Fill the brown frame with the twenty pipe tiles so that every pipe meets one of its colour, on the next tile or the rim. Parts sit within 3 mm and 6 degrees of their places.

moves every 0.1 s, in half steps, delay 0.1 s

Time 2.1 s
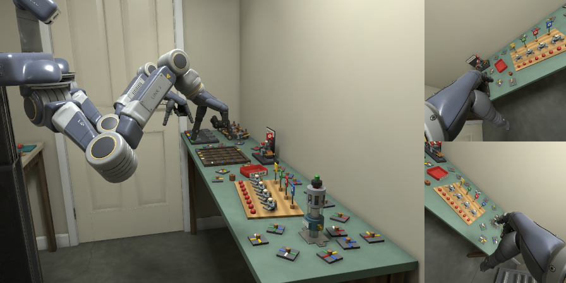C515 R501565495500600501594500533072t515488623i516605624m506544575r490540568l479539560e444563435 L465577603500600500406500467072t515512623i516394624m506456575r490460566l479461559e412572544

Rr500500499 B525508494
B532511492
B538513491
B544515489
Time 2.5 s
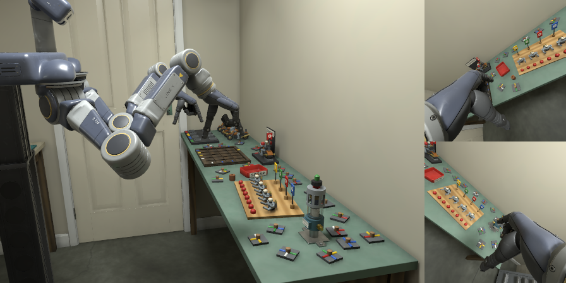C515 R511565500500600501595500531072t515488623i516605624m506544575r490540566l479539560e451562440 L477577609500600500405500469072t515512623i516394624m506456575r490460566l479461559e421571550

B549516488
R497498500 B552517487
B554517486
B555518486
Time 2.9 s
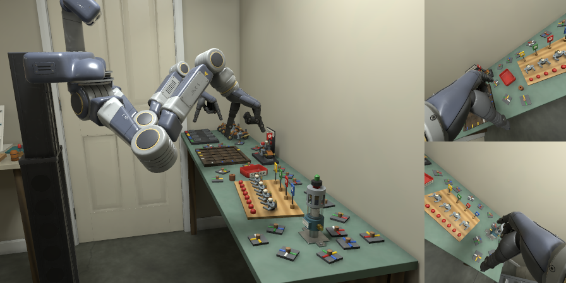C515 R529565508500600501596500527072t515488623i516605624m506544575r490540566l479539560e465562450 L499577618500600500404500473072t515512623i516394624m506456575r490460566l479461559e440571561

B554518486
B552518487
B550517488
B546515488
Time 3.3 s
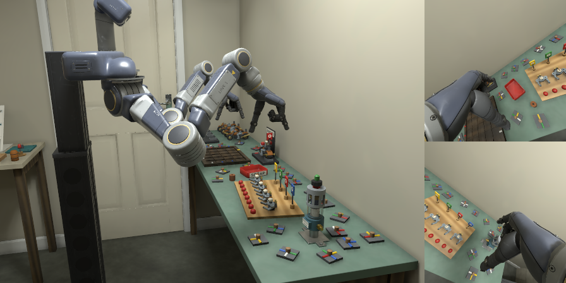C515 R548565516500600501597500523072t515488623i516605624m506544575r490540566l479539560e482563460 L523577627500600500403500477072t515512623i516394624m506456575r490460566l479461559e461572572

B541513489
B535512491
B529510493
B521507495
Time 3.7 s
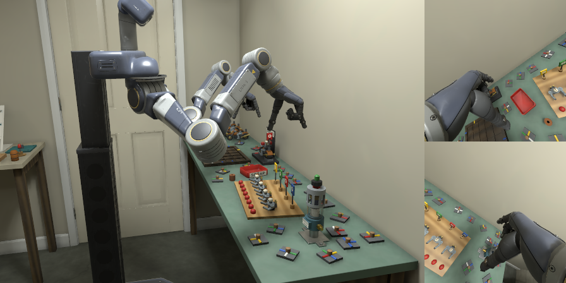C515 R563565521500600501598500520072t515488623i516605624m506544575r490540566l479539560e495563468 L541577633500600500402500480072t515512623i516394624m506456575r490460566l479461559e478572580

B513504497
hold
hold
hold
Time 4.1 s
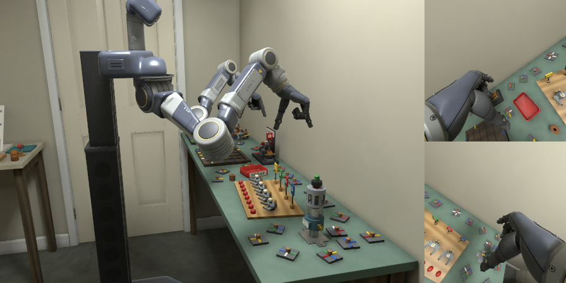C515 R566565522500600501598500519072t515488623i516605624m506544575r490540566l479539560e500563471 L546577635500600500402500481072t515512623i516394624m506456575r490460566l479461559e484572583

hold
hold
hold
hold
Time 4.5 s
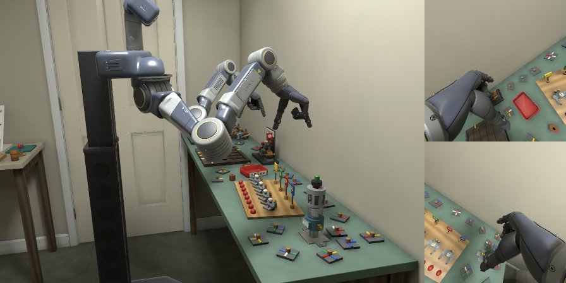C515 R566565522500600501598500519072t515488623i516605624m506544575r490540566l479539560e500563471 L545577634500600500402500481072t515512623i516394624m506456575r490460566l479461559e484572583

hold
hold
R497498502 L497498502
L501494504500500497500
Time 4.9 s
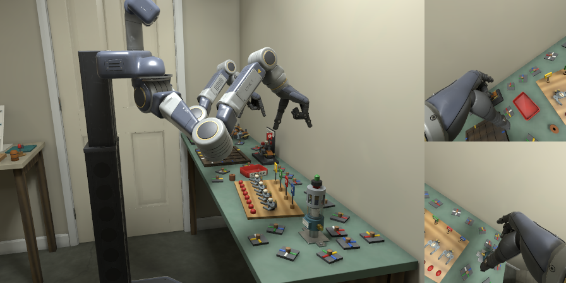C515 R566565522500600501598500519072t515488623i516605624m506544575r490540566l479539560e500563471 L545577634500600500402500481072t515512623i516394624m506456575r490460566l479461559e484571583

L507484507500498493500e507502510
L514472510500496490500e513504518
L518462512501496487500e517502524
L521450512500496483500e519506531
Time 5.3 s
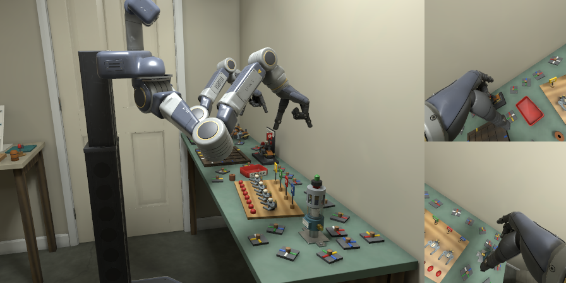C515 R566565522500600501598500519072t515488623i516605624m506544575r490540566l479539560e500563471 L548572636505600501402505479072t515512623i516394624m506456575r490460566l479461559e486572585

L525442512499496478500e521508537
L528436512501494477500e523510543
L527430510502496474500e523510550
L526428506502498474500e522510555
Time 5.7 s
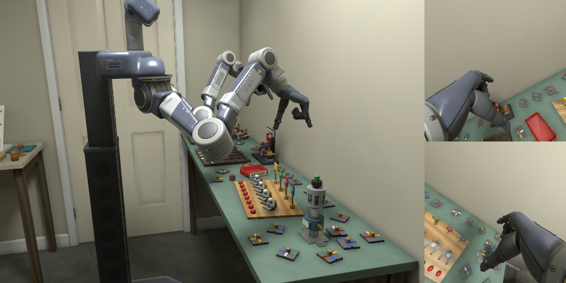C515 R566565522500600501598500519072t515488623i516605624m506544575r490540566l479539560e500563471 L555559638521598502405521475072t515512623i516394624m506456575r490460566l479461559e491573593

L523430501503500476500e521510561
L521436495504502478500e520512567
L519444489503502480500e518512573
L516456484504504485500e513510577
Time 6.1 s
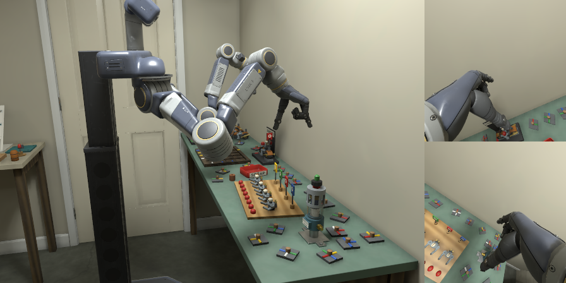C515 R566565522500600501598500519072t515488623i516605624m506544575r490540566l479539560e500563471 L561544637538592504410538476072t515512623i515394624m506456575r490460566l479461559e495575606

L515470480502506489500e508510580
L513486476503508493500e503510581
L510504476502508499500e498508580
L508522477501506504500e493508581
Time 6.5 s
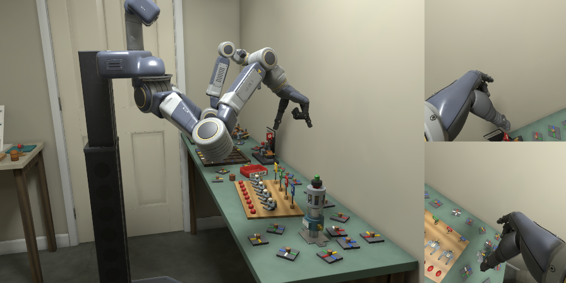C515 R566565522500600501598500519072t515488623i516605624m506544575r490540566l479539560e500563471 L565539632544590505412544482072t515512623i515394624m506456575r490460566l479461559e498577624

L505538479501506509500e489506579
L503552483500504514500e484506575
L497564490498502518500e481504570
L492574496498502521500e479504567
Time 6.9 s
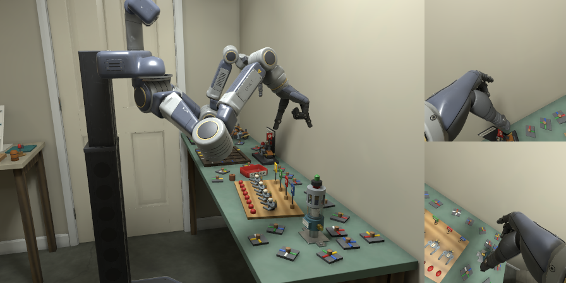C515 R566565522500600501598500519072t515488623i516605624m506544575r490540566l479539560e500563471 L567549628536593505408536485072t515512623i515394624m506456575r490460566l479461559e496579641

L488578501496500522500e475504562
L485578506496496522500e475502555
L481576508496494522500e476500549
L480572509496494522500e478500542
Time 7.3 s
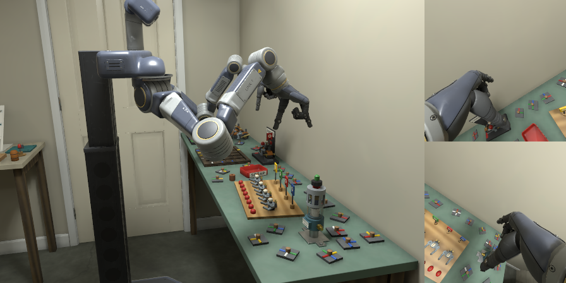C515 R566565522500600501598500519072t515488623i516605624m506544575r490540566l479539560e500563471 L564567628519598503403519482072t515512623i515394624m506456575r490460566l479461559e490580655

L478564511495494521500e478500535
L479554512496494518500e481500528
L481544511498496514500e485500523
L484532509497496510500e490500517
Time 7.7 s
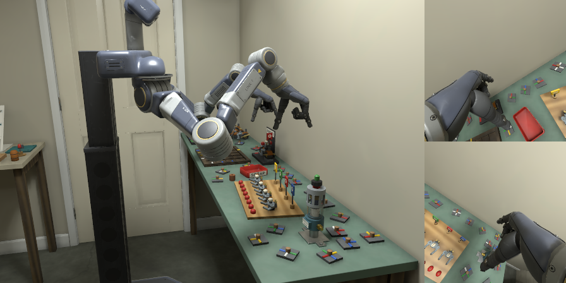C515 R566565522500600501598500519072t515488623i516605624m506544575r490540566l479539560e500562471 L559581630504600501403504477072t515512623i515394624m506456575r490460566l479461559e485580663

L489518505497498507500e494500509
L494508502e498498504
hold
hold
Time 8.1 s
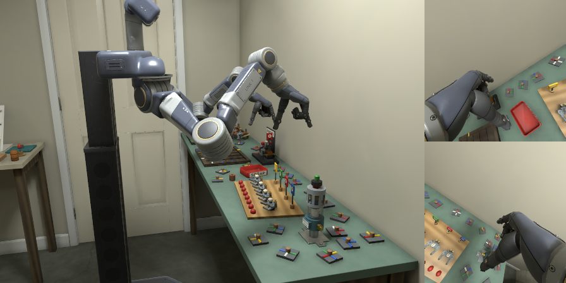C515 R566565522500600501598500519072t515488623i516605624m506544575r490540566l479539560e500563471 L557585631500600500403500476072t515512623i515394624m506456575r490460566l479461559e483580666

hold
hold
L497498502
L494496502
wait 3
R516508498500502500500t500508501i500492501 L515508497500498500500t500492501i500508501
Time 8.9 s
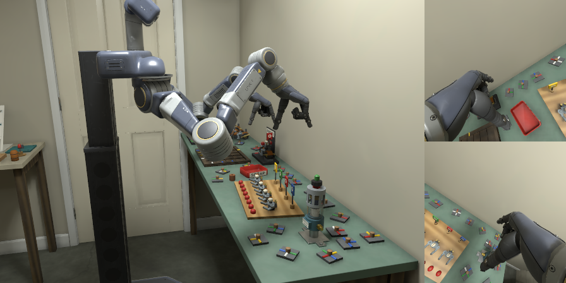C515 R566565522500600501598500519072t515488623i516605624m506544575r490540566l479539560e500563471 L557584631500600500403500476072t515512623i515394624m506456575r490460566l479461559e483580666

R537522496t500512501i500489501 L530520491500496500500t500488501i500511501
R555546495500504500500t500512501i500488501 L546544485500494500500t500488501i500512501
R571572494500506500500t500513500i500487500 L558566481500492500500t500487500i500513500
R579598493499508498500t500513500i500486500e505534524 L564588479500492500500t500487500i500514500
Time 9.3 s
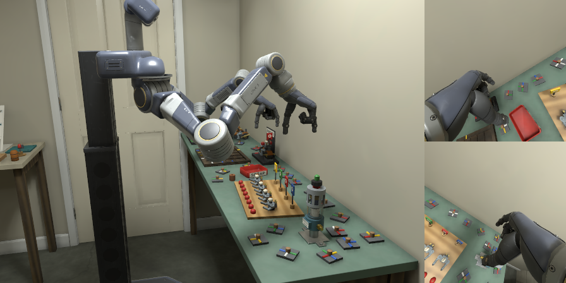C515 R574571521500600501598500517056t515499624i516594625m506544575r490540566l479539560e502565473 L563590629499600500404499473055t515501624i516406625m506456575r490460566l479461559e485580663

R580616492499508498500t500513500i500487500e504538527 L564604479500492497500t500487500i500513500
R576624493499506498500t500512500i500487500e506540533 L558612481500492497500t500488500i500513500
R570628495500506497500t500511500i500489500e507538537 L547610484499492498500t500489500i500511500
R560626494500506497500t500509500i500495500e508534539 L536596489500494497500t500491500i500505500
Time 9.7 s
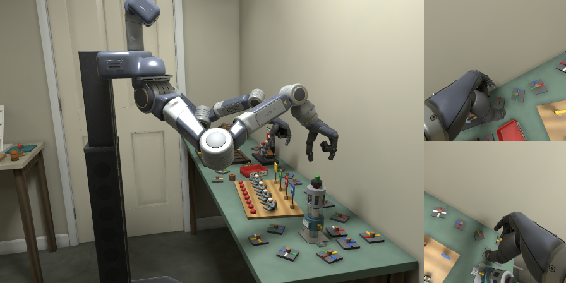C515 R592595519499600500599501512032t515514624i516578625m506544575r490540566l479539560e503572479 L577612624499600500405499468032t515486624i516422625m506456575r490460566l479461559e488583655

R551622496499504498500t500498500e511530539 L526580492500496497500t500502500
R539608497499504498500t501508498i501488498m500500498r500500498l500500498e512524538 L517556496t501492498i501511498m500500498r500500498l500499499
R528588498t500502500i499498500m501500500r500500499l500500499e510516532 L510538497t500498500i499502500m500500499r500500499l500499500
R517560500t500510499i500492499m500500499 L502518499t500490499i500508499
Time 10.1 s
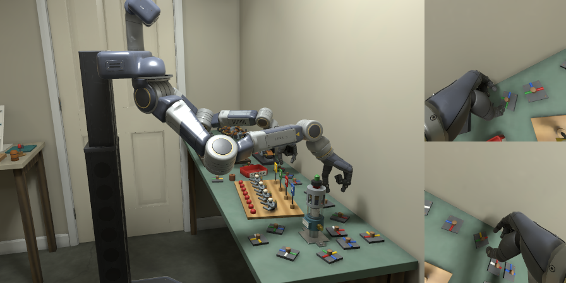C515 R604622518499600500600501509023t515520624i516571625m506544574r490540566l479539560e505579487 L584630622499600500406499465022t515480624i516429625m506456574r490460566l479461559e489585649

R510538500500502497500t499499501i499505501m500500501r500500501l500500501 L497504500t501481496i502516496m500500497r500500497l500500498
R503516500 Lt500502501i500497501m500500501r500500501l500500501
R500502500
R498498501499500498500 Lt499512502m500500502r500500502
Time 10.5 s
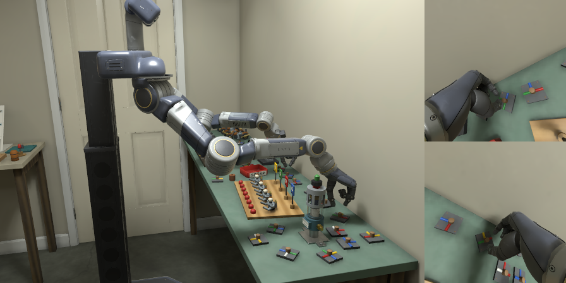C515 R607632518500600500600500508017t515524624i515569625m506544574r490540566l479539559e506580490 L585632622500600500406500465001t516465622i517442623m506456572r490460564l479461558e489585648

Li499495500
hold
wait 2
R497496502
R495494503
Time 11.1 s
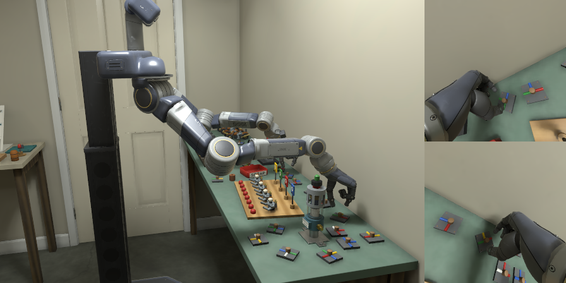C515 R607632518500600500600500508019t515523625i515571625m506544574r490540566l479539560e506581490 L585632622500600500406500465020t515477624i515429625m506456574r490460566l479461560e489585648

hold
R496498501
hold
hold
R498516501t500506500i500495500 L494516499500498500500t500495500i500504500
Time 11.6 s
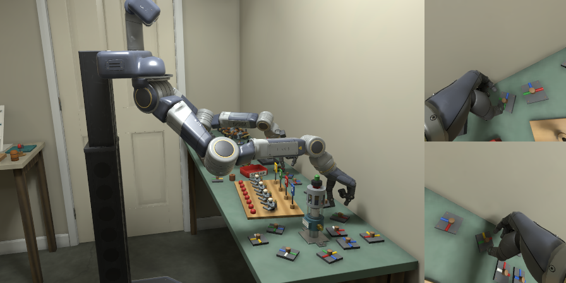C515 R607632518500600500600500508019t515523625i515571625m506544574r490540566l479539560e506581490 L585632622500600500406500465020t515477624i515429625m506456574r490460566l479461560e489585648

R500534503 L492534499
R500536503t500506500i500495500 L494536499t500495500i500504500
R498526501t500505500i500495500 L497526500t500496500i500504500
R497514500t500504500i500495500 L497518500t500497500i500504500
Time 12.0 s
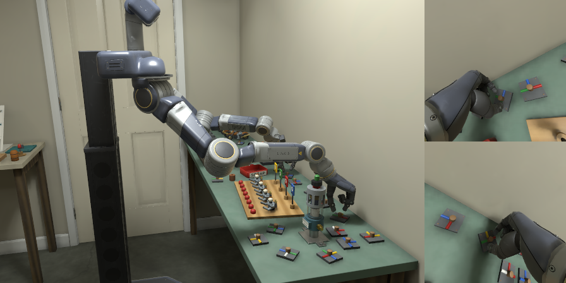C515 R607638518500600500600500508012t515528625i515566626m506544574r490540566l479539560e506582492 L584638621500600500407500464013t515473624i515432625m506456574r490460566l479461560e488587647

R496508501t500504500i500494500 L496508501t500496500i500504500
R497502502t500505500i500494500 L497502502i500505500
Rt500505500i501494500 Lt500496500i500505500
Rt500501499i500498499 Lt499496500i500505500
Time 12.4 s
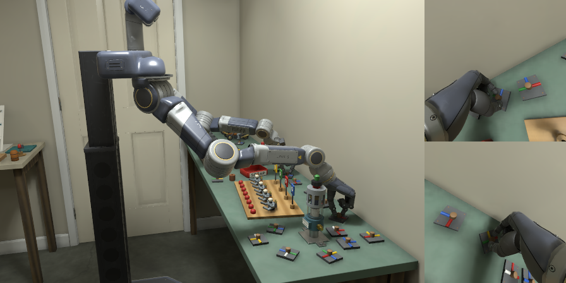C515 R607640518500600500600500508004t515533625i515560626m506544574r490540566l479539560e506583493 L584641621500600500407500464007t515469624i516437625m506456574r490460566l479461560e487588646

R498496501t501505498i501494498m500500499r500500499l500500499 L497496500t500496500i501505500
R498490501t501508497i501492497m500500497r500500497l501500497 L497490500t500499500i500502500
R497480502i501493498 L498480501t501496498i501506498m500500499r500500499l500500499
R496466501m500500497r500500497 L498468501t501493498i501507497m500500497r500500497l501500497
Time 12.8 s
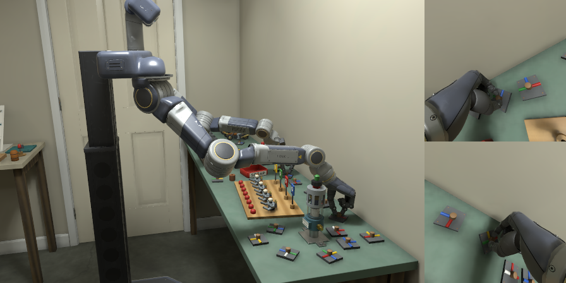C515 R607640518500600500600500508003t515534624i516558626m506544573r490540565l479539559e506583493 L584640621500600500407500464003t515467625i516441626m506456574r490460566l479461560e488587646

R497460500i501493498m500500497r500500497l500500498 L497462502t501491498i501508498
R497472500m500500497l500500498 L497474502i501507498m500500497r500500497
Rm500500497r500500497l500500498 Lm500500497r500500497l500500498
R498498501m500500497r500500497l500501498 Lm500500497l500500498
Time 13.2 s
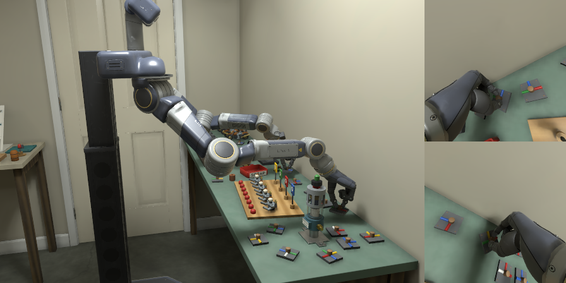C515 R607633518500600500600500508002t515534624i516559626m506544569r490540562l479539556e506581491 L584634621500600500407500464002t515466624i516441626m506456571r490460563l479460557e488586647

L498498501m500500497r500500497l500500498
R497496502m500500497r500501498l500501498 L498496501m500500497r500500497l500499498
R494484502 L496490501
R492468499e503486490 L491482501500498500500m500500497r500499498l500499498e505492507
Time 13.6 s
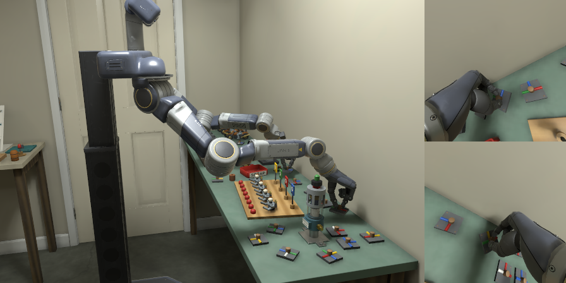C515 R607633518500600500600500508002t515534624i516559626m506544566r490540559l478540553e506581491 L584634621500600500407500464002t515466625i516442626m506456567r490460560l479460555e488586647

R486448498r499502499l500501499e503484483 L487472502
R482428498e501482480 L481462501500496500500
R472404495e498476472 L463444499498492501500r500498499
R458394493e494476467 L442430502500486500500
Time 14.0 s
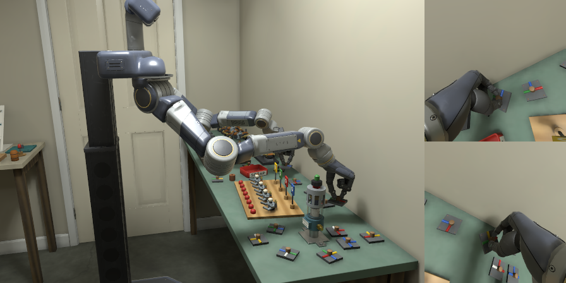C515 R605623517500600500600500508002t515534624i516559626m507544565r490542557l478541552e505579487 L582628621500600500407500462002t515466625i516442626m507456565r490459558l478459553e488585649

R441422490e479492466 L412452501500478500500
R430460488e465510468 L392482500500474500500
R439484489 L397498500500476500500
R455496492 L412502501501478502500
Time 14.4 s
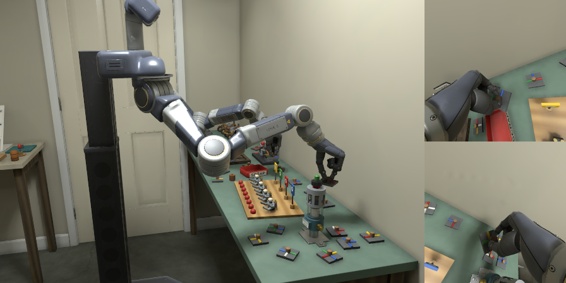C515 R593606515501600500600499508002t515534624i516559626m507544565r490542557l478542552e499578479 L565618621501600500414501449002t515466625i516442626m507456565r490458557l478459553e481591653

R476500497 L434502500500484503500
L454502501500490503500
L476500500501494502500
L491500501
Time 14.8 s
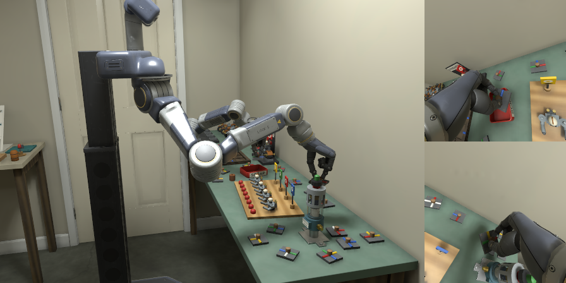C515 R587606514500600500600500508002t515534624i516559626m507544565r490542557l478542552e495580477 L550618621500600500421500439002t515466625i516442626m507456565r490458557l478459553e473597652

hold
hold
B500502501
B501510503
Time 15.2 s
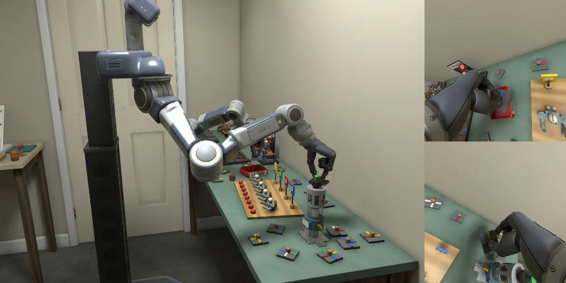C515 R588606514500600500600500508002t515534624i516559626m507544565r490542557l478542552e495580477 L549618621500600500422500438002t515466625i516442626m507456565r490458557l478459553e473598652

R497498502 B502520507
B503531510
B504540514
B505548516
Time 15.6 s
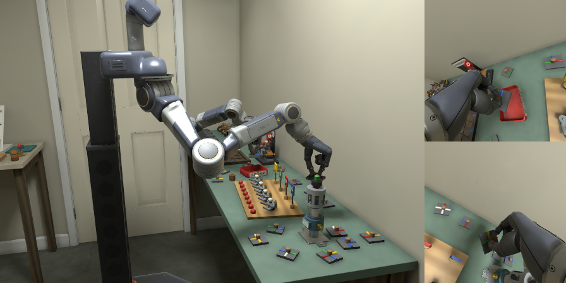C515 R588606528500600500599500510002t515534624i516559626m507544565r490542557l478542552e496580487 L547618634500600501423500436002t515466625i516442626m507456565r490458557l478459553e471598661

B506555518
L497498500499500498500 B506560520
L497498500 B506563522
B506565522
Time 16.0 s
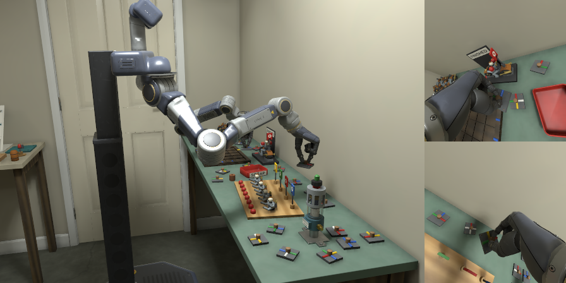C515 R588606563500600500599500516002t515534624i516559626m507544565r490542557l478542552e498580515 L540618667500600500427500431002t515466625i516442626m507456565r490458557l478459553e463598688

B506565522
B506563522
B505560521
B505556519
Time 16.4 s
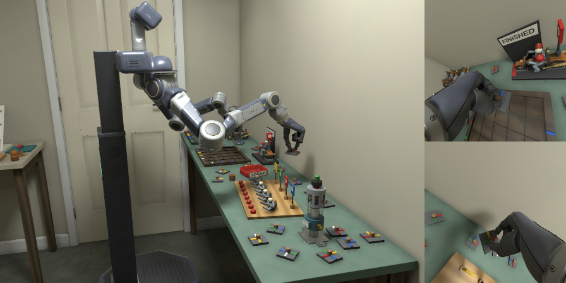C515 R584606603500600500597500523002t515534624i516559626m507544565r490542557l478542552e499580549 L530618703500600500432500427002t515466625i516442626m507456565r490458557l478459553e452598719

B505549516
B504541514
B503532511
B503523508
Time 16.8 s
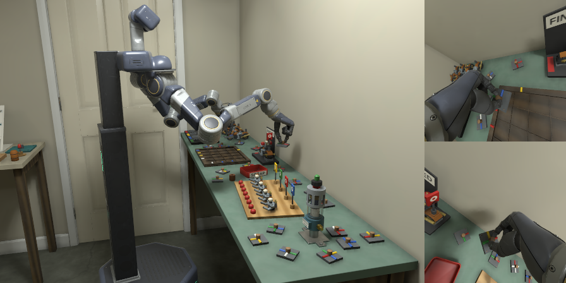C515 R580606632500600500596500528002t515534624i516559626m507544565r490542557l478542552e497580575 L521618730501600499436500423002t515466625i516442626m507456565r490458557l478459553e441598742

B502513504
hold
hold
hold
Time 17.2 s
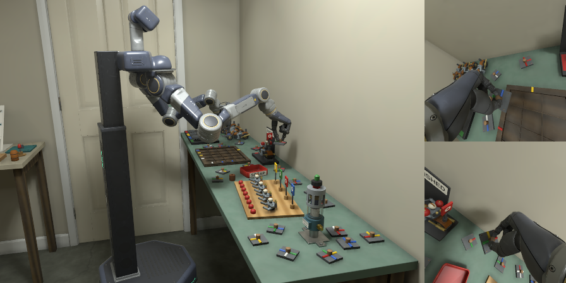C515 R579606639500600500596500529002t515534624i516559626m507544565r490542557l478542552e497580583 L519618735500600500437500423002t515466625i516442626m507456565r490458557l478459553e438598749

hold
hold
hold
hold
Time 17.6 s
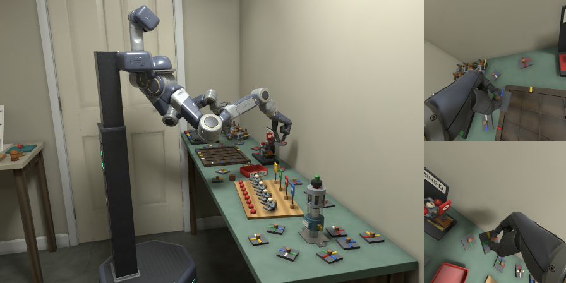C515 R579606638500600500596500529002t515534624i516559626m507544565r490542557l478542552e497580583 L519618734500600500437500423002t515466625i516442626m507456565r490458557l478459553e438598749

hold
hold
L497500482500498500500
L499502461500496500500
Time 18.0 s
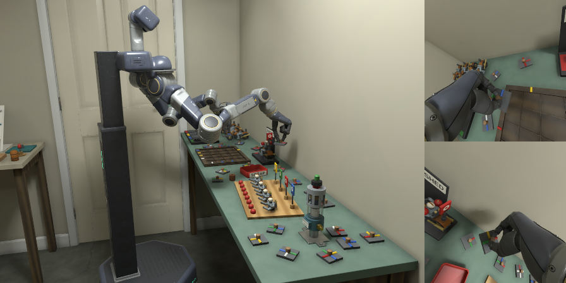C515 R579606638500600500596500529002t515534624i516559626m507544565r490542557l478542552e497580583 L519618734500600500437500422002t515466625i516442626m507456565r490458557l478459553e438598749

L501508438500494500500
L499514420500494500500
L499524395500492500500
L502532381500490500500e546490440
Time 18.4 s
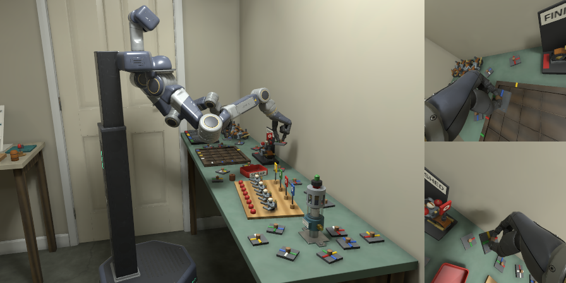C515 R579606638500600500596500529002t515534624i516559626m507544565r490542557l478542552e497580583 L520620722500600500440500420002t515466625i516442626m507456565r490458557l478459553e444598743

L500540390499490498500e539490441
L500546410499492498500
L499546440498494501500
L499538464
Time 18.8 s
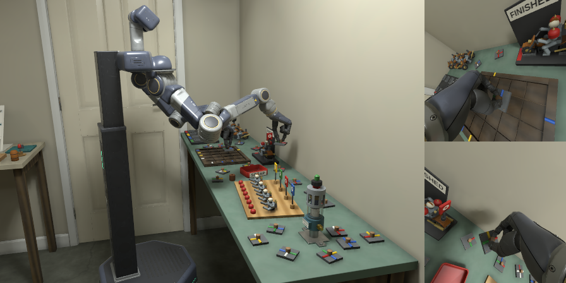C515 R579606638500600500596500529002t515534624i516559626m507544565r490542557l478542552e497580583 L520631696501600500446501416002t515466625i516442626m507456565r490458557l478459553e451596730

L498522484
L497506495499500498500
hold
L497498502
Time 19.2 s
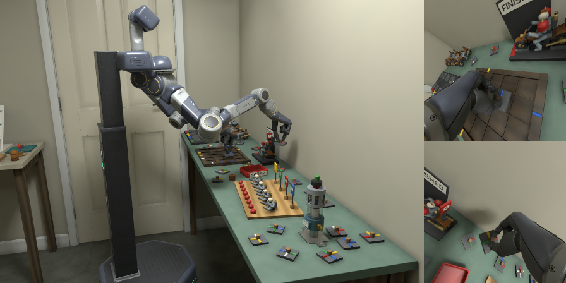C515 R579606638500600500596500529002t515534624i516559626m507544565r490542557l478542552e497580583 L520635693501600500447500415002t515466625i516442626m507456565r490458557l478459553e452597726

hold
hold
L497508502498500494500
L496516501496500488500
L496514501
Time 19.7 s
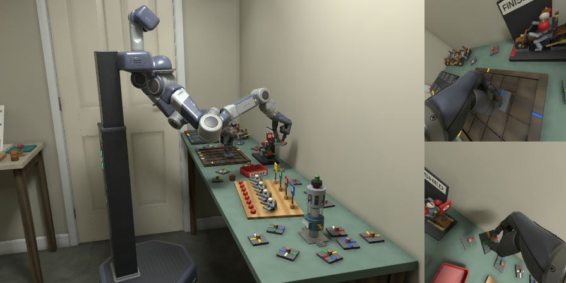C515 R579606638500600500596500529002t515534624i516559626m507544565r490542557l478542552e497580583 L520636693503600499447501415002t515466625i516442626m507456565r490458557l478459553e451597726

L496508501
L495504503
L493502505
L495500503502500503500
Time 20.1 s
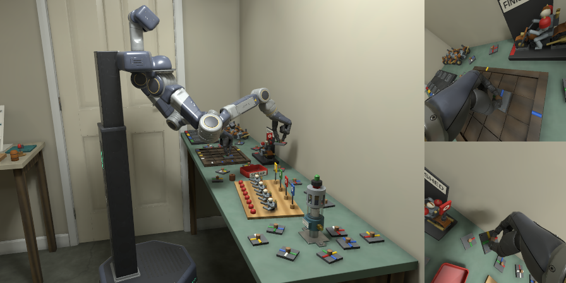C515 R579606638500600500596500529002t515534624i516559626m507544565r490542557l478542552e497580583 L520638693506600498447501415002t515466625i516442626m507456565r490458557l478459553e449599727

L498502501506500508500
L502504499506500508500
L502502499502500506500
L500500500
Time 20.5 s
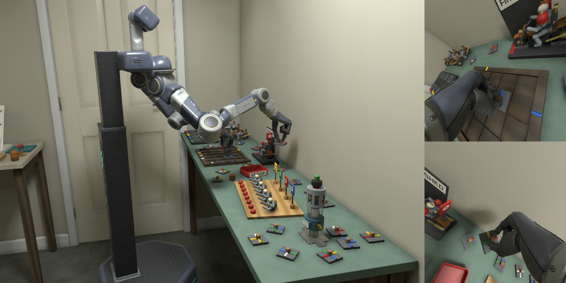C515 R579606638500600500596500529002t515534624i516559626m507544565r490542557l478542552e497580583 L520639693501600501447502415002t516466625i516442626m507456565r490458557l478459553e451598726

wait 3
L497498500t501496499i500503499
Lt501500500i500501500
L498498501t500502500i500499500
Lt500503500i500498500
L498496501t500504500i500496500
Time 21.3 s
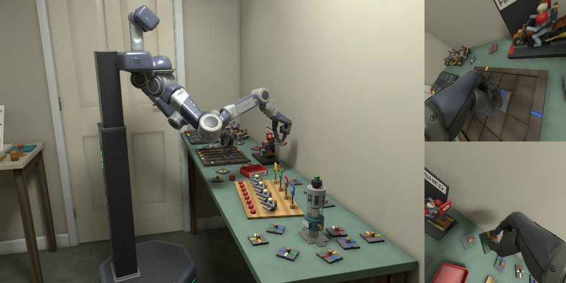C515 R579606638500600500596500529002t515534624i516559626m507544565r490542557l478542552e497580583 L520639693500600501447501415004t515468625i516440626m507456565r490458557l478459553e451597725

L498492501t500507500i499492500m500500502r500500502l500500502
L497484500t500509500i499490500l500500503
L496474501m500501507r500502506l500501503
L491466509500498500500l500500503
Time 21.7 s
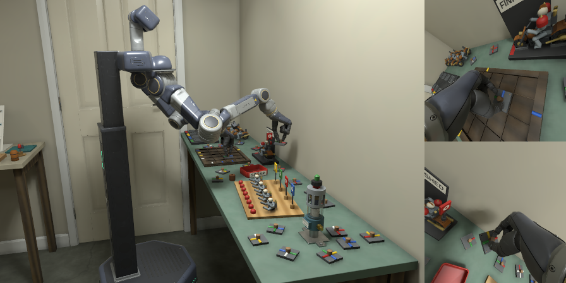C515 R579606638500600500596500529002t515534624i516559626m507544565r490542557l478542552e497580583 L520636693500600501447501415017t515475625i515431626m507456566r490458559l478459555e452597725

Rt501506498i501492497 L482462520t500501500m500499504r500501504l500500502
L469458536500494500500m500500502l500500502e491502529
R495498503 L454458552500492500500m500500502r500500502
R483502514500504500500 L438474571500490500500m500500502
